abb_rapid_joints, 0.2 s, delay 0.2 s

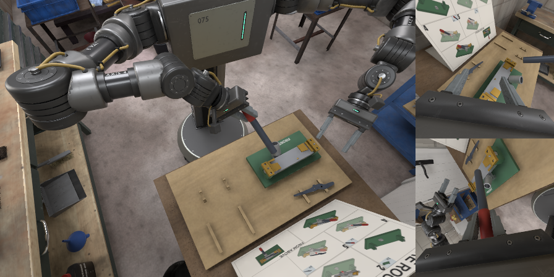R joints 110 33 -100 136 -38 -10 32, 420 -14 218, 20 70 -69, -24 -64 -73, 25. L joints 95 61 -99 117 -29 -2 -90, 569 206 171, 48 -67 -57, -82 -58 -1, 70. Torso joints 700. Camera 719 -231 752, -45 12 -89, 32 95 -4
T_ROB_R: MoveAbsJ [110.1,33.4,-99.7,135.5,-38.2,-10.2,31.9], vmax, fine, tool0;
T_ROB_R: g_MoveTo 25.3;
T_ROB_L: MoveAbsJ [94.6,60.6,-99.3,117.4,-29.0,-1.9,-89.7], vmax, fine, tool0;
T_ROB_L: g_MoveTo 70.3;
Set_torso [700.4];

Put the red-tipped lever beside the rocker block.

T_ROB_R: MoveAbsJ [115.9,18.0,-101.0,138.3,-41.0,-22.0,75.9], vmax, fine, tool0;
T_ROB_R: g_MoveTo 0.4;
T_ROB_L: MoveAbsJ [94.5,60.6,-99.3,117.4,-28.9,-2.0,-89.8], vmax, fine, tool0;
Set_torso [701.3];
